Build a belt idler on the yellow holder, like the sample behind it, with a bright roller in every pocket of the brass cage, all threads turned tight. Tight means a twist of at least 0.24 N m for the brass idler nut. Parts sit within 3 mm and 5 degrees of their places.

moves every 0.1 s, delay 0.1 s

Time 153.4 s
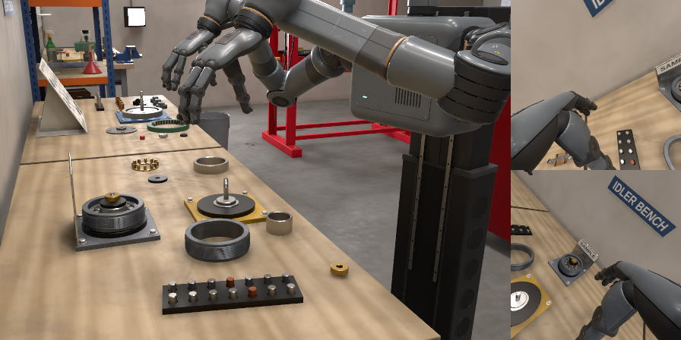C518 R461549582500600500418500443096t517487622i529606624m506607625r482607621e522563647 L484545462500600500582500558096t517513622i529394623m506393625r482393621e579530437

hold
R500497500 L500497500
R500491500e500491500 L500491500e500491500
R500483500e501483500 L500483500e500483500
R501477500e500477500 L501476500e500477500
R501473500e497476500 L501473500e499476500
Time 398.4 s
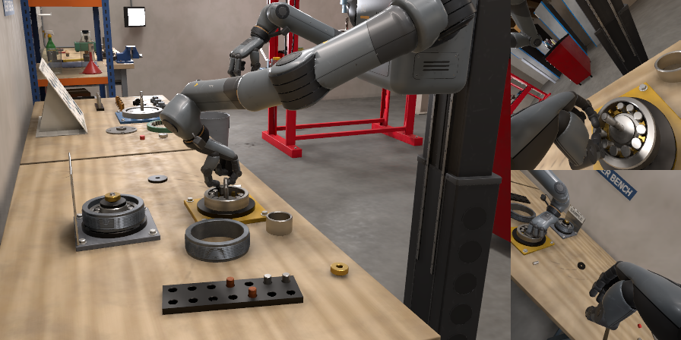C518 R492558657500600500412500453017t517530624i525563625m506563625r487540567e596542668 L479612559498600505418502443001t517468608i525445610m506456568r487459561e520536491

hold
L500501500498500500500
hold
hold
Lt501497498i500503498m500500499r500500499
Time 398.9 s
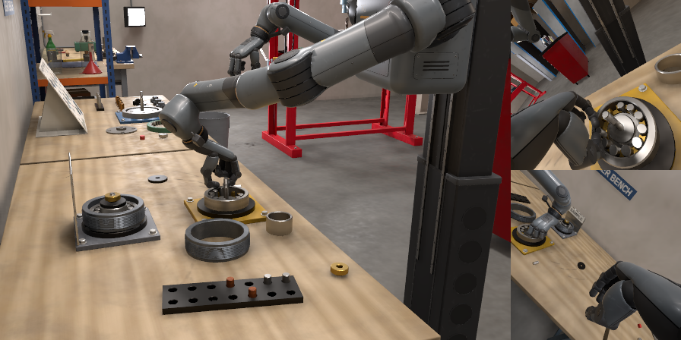C518 R492558657500600500412500453017t517530624i525563625m506563625r487540567e596542668 L478613559500600500418500443001t517468608i525445610m506456568r487459561e519535495

Lt500499499i500501499
Lt500501500i500499500m500500501r500500501
Lt500501500m500500501r500500501
Lt500502500i500498500
Lt500505500i501493500m500500502r500500501
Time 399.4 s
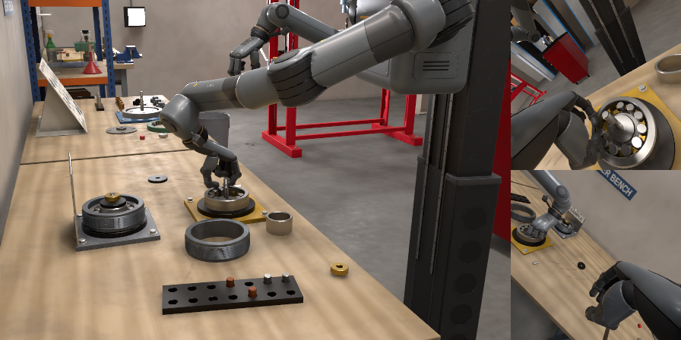C518 R492558657500600500412500453017t517530624i525563625m506563625r487540567e596542668 L478613559500600500418500443002t517469608i525444609m506456568r487459561e519535495

Lt500502500m500500504r500501503
Lt500499500i500496500m500500505r500501504
Lm500500504r500501504
Lr500500503
hold
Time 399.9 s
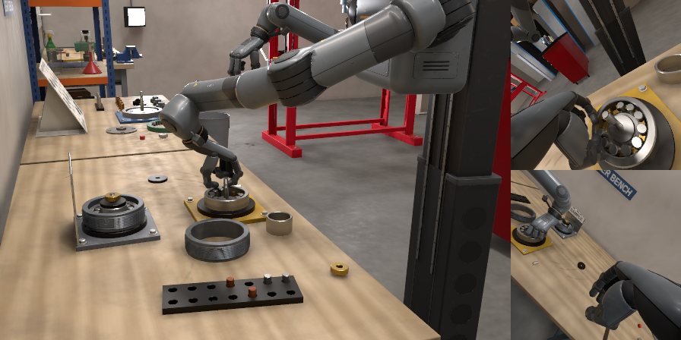C518 R492558657500600500412500453017t517530624i525563625m506563625r487540567e596542668 L478613559500600500418500443006t517470608i525438609m506456574r487460566e519535495

Lm500500501
hold
L501499500t500502499i500498499
L501493500t500508500i501492500
L500486500501498500500t500509501i501492500
L501484503504493501500t500507501
L502486506507487502500t500503500e504500472
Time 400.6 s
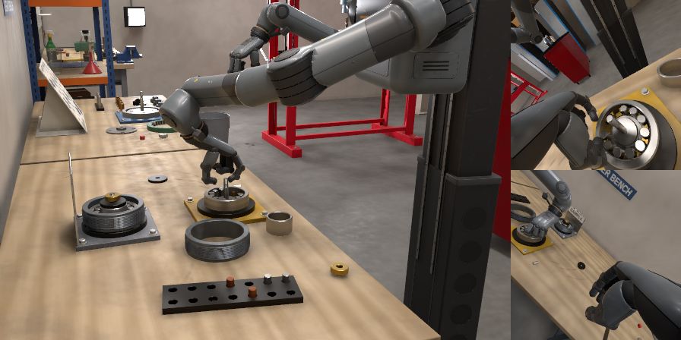C518 R492558657500600500412500453017t517530624i525563625m506563625r487540567e596542668 L478609559499600502419500441017t517477608i526430609m506456575r487460566e519534493

L504490510509484503500t500501499i500499500e507503470
L505493512510484504500
L505495514510484505500
L505496515509484505500
L505497515508483505500
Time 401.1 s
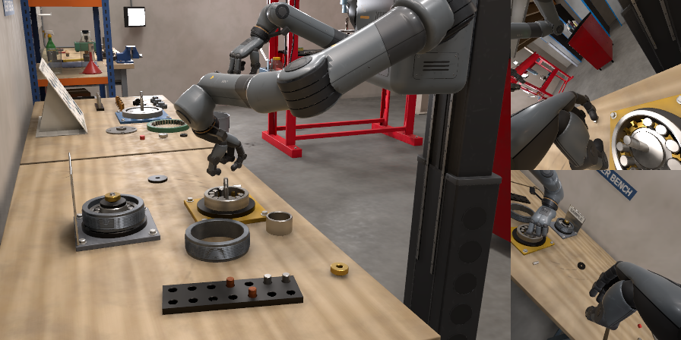C518 R492558657500600500412500453017t517530624i525563625m506563625r487540567e596542668 L480605565491598515437506423019t517478608i526429609m506456575r487460566e523536478

L505499515507483506500
L505500515507483507500
L505500515507484508500
L505501515507484508500
L505502516506484508500
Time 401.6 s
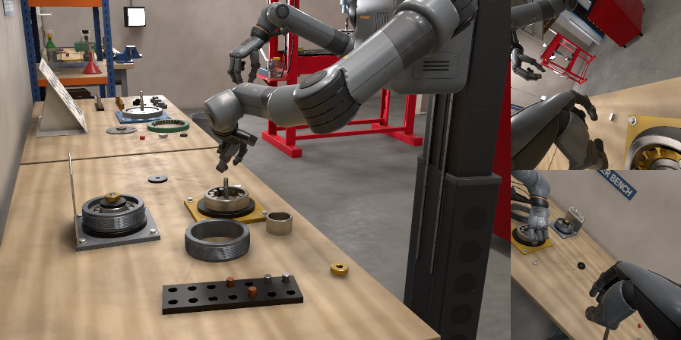C518 R492558657500600500412500453017t517530624i525563625m506563625r487540567e596542668 L482604573474594522463511408019t517478608i526429609m506456575r487460566e529541470

L506503516505483509500
L506502517505483510500
L505503517504483510500
L504504516503483510500
L504507515502483510500
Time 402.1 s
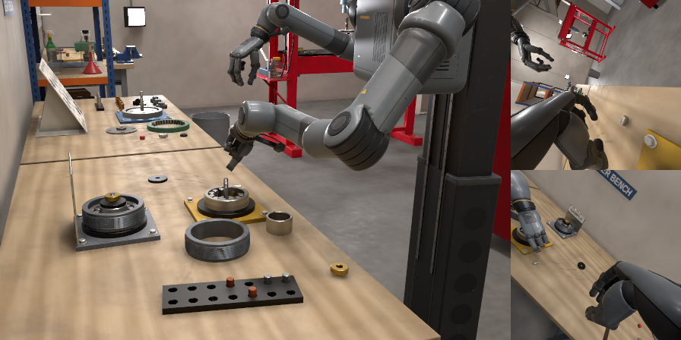C518 R492558657500600500412500453017t517530624i525563625m506563625r487540567e596542668 L484605583451585518492517402019t517478608i526429609m506456575r487460566e544559473

L504508514501482510500
L503509513501482510500
L503512512500482511500
L502515510499483510500
L502516507499485509500e544507545
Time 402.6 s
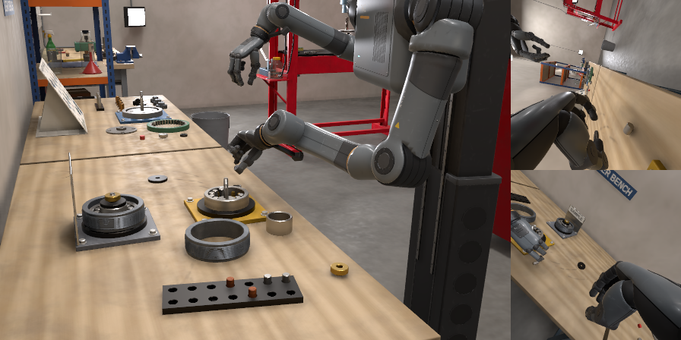C518 R492558657500600500412500453017t517530624i525563625m506563625r487540567e596542668 L486609590434575502520520404019t517478608i526429609m506456575r487460566e571576493

L502517504499490506500e525502527
L501517502e509500511
L499511499
hold
hold
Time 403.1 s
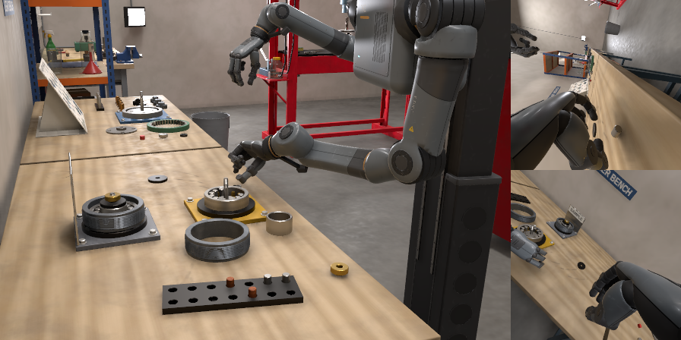C518 R492558657500600500412500453017t517530624i525563625m506563625r487540567e596542668 L486616591429571494529521407019t517478608i526429609m506456575r487460566e582578505

hold
L502504500500499500500t500498500i500503500
L503507500500498500500t500499500i500501500e503500502
L503509500t500497500i500503499m500500498r500500498e499500499
L501509500t500496500i500503500m500500501r500500501e496500498
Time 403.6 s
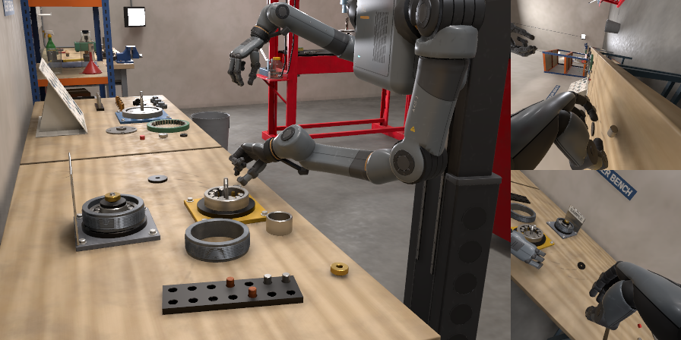C518 R492558657500600500412500453017t517530624i525563625m506563625r487540567e596542668 L487618591429570493531521407018t517477608i526431609m506456575r487460566e583578506

L500510500t500499499i500502499m500501500r500500501e498500500
L500510500t499500500i500502500m500500501r500500501e500500502
L500508500t500501500e499500501
L500506500t500498500i500503500m500500498r500500498e497500498
Lt501500500i500500501m500499500r500500499e497500498
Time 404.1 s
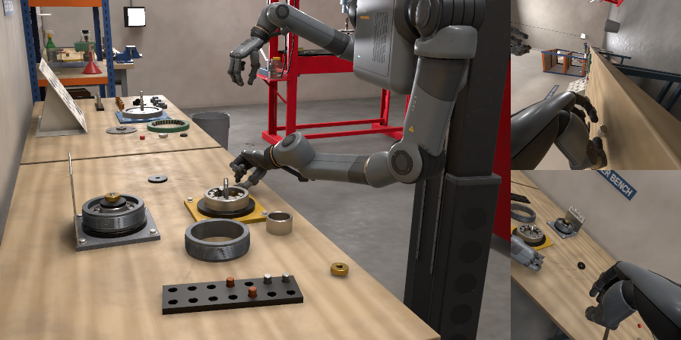C518 R492558657500600500412500453017t517530624i525563625m506563625r487540567e596542668 L487622591429571493531521407014t517476607i526434609m506456575r487460567e583578506

Lt500497499i500502499m500500499r500500499
Lt500499500i500499500m500500501r500500501
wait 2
L500502500
L500504500
L500505500e498500500
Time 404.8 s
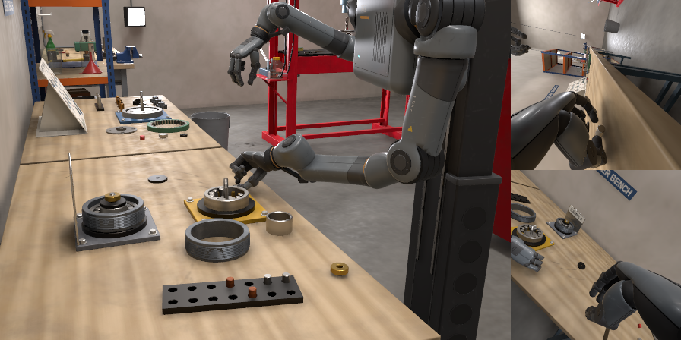C518 R492558657500600500412500453017t517530624i525563625m506563625r487540567e596542668 L487623591429570493531521407012t517474607i526434609m506456575r487460566e582578506

L500506500e495500497
L500506500e494500496
L500500500e501500500
Lt502500501
hold
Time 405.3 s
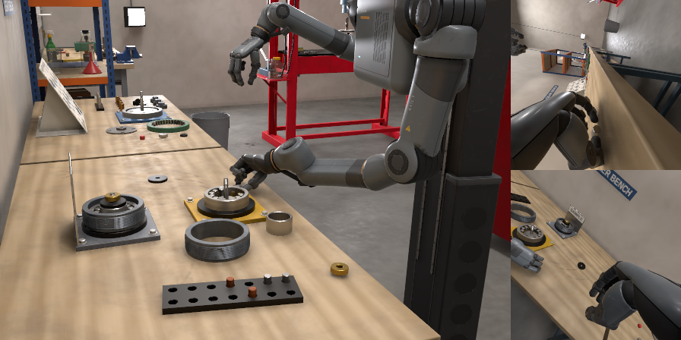C518 R492558657500600500412500453017t517530624i525563625m506563625r487540567e596542668 L487625591429570493530521407011t516473607i526434609m506456575r487460566e581578505

hold
L500500499
hold
hold
hold
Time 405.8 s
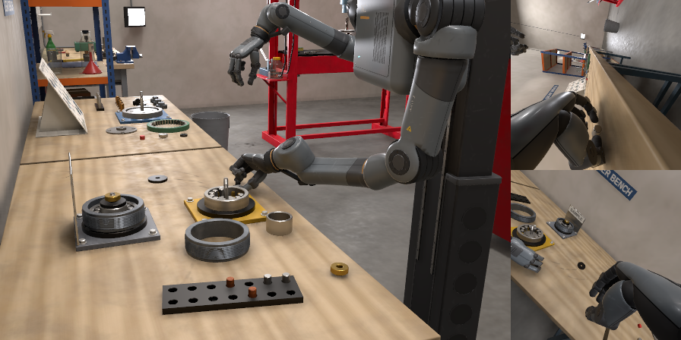C518 R492558657500600500412500453017t517530624i525563625m506563625r487540567e596542668 L487625591429571493531521407011t517473607i526434609m506456575r487460566e581578505

L500501500t501499500i500501500
Lt500496500i499505500
hold
L500501500t500496500i499505500
Li500505500
Li500505500
Lt501498500i500505500
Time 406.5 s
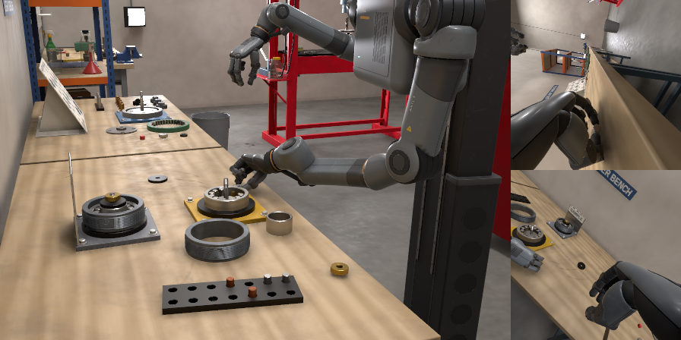C518 R492558657500600500412500453017t517530624i525563625m506563625r487540567e596542668 L487625591429570493531521407004t517469607i525440609m506456575r487460566e581578505

Lt501501499i500501499
Lt501498498i500502498m500500498r500500498
Lm500500497r500500497
Lt500497500m500500497
Lt500499500i500502500m500500497r500500497
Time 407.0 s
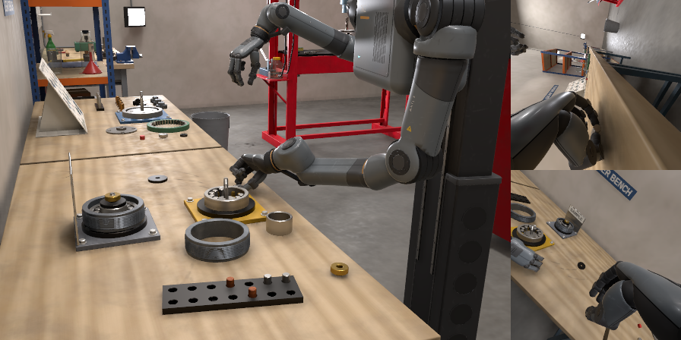C518 R492558657500600500412500453017t517530624i525563625m506563625r487540567e596542668 L487625591429571493531521407002t517468607i525443608m506456573r487460565e581578505

Lm500500497
Lr500499498
Lt501498500
L500500499
L500494499
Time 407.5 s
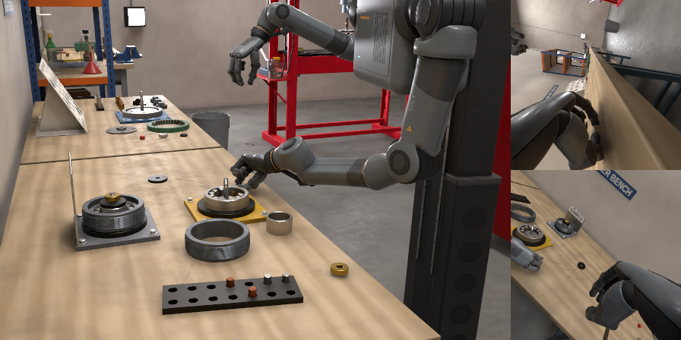C518 R492558657500600500412500453017t517530624i525563625m506563625r487540567e596542668 L487625591429570493531521407003t517469607i525443609m506456569r487459561e581578505

L500487500
L499485500500499495500
L498489500501498488500
L498493501502498484500
L498495501502498482500t500497499i500503499
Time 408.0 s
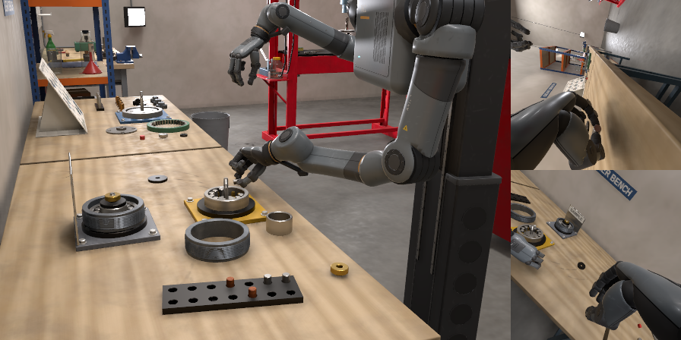C518 R492558657500600500412500453017t517530624i525563625m506563625r487540567e596542668 L487620591435576492534519408002t517468608i525443609m506456569r487459561e578577503

L499496500502498481500m500500499
L499496500503498481500t500496499i500504498r500500499
L498497501504497481500m500500498r500500498
L498497501504497482500i500505498e474492497
L498496501504497482500m500499498r500499498e467489489
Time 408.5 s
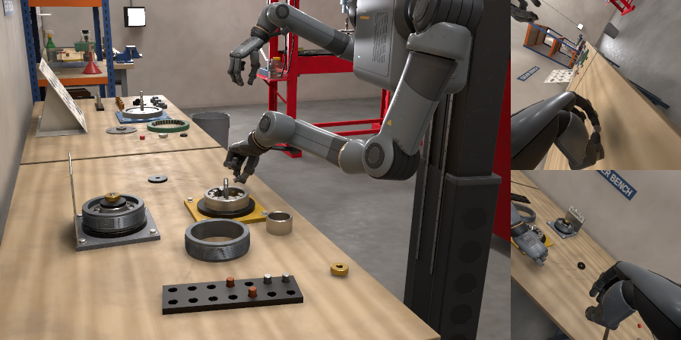C518 R492558657500600500412500453017t517530624i525563625m506563625r487540567e596542668 L487619591465593494543511410002t517468607i525443609m506456568r487459560e567575503

L498497499504496481500e469488490
L498498498504496481500e473488493
L497498499504496482500e477489495
L497498499505495483500e481491498
L498498499505495483500e482490497
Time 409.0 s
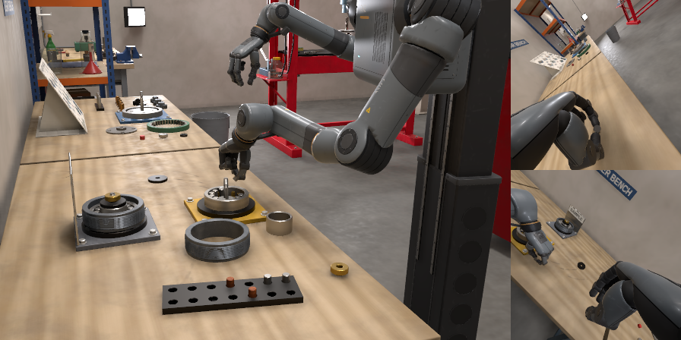C518 R492558657500600500412500453017t517530624i525563625m506563625r487540567e596542668 L487618591494600500551503414002t517468608i525443609m506455566r487458558e552569499

L498498499505495483500i500504498m500500499
L497498499506494482500t501497499i500503498m500501500e488492501
L498499499506494483500t501498499m500501501r500501501e486491498
L498499498506494484500m500501502r500501502e486491497
L498500498506494483500m500500502
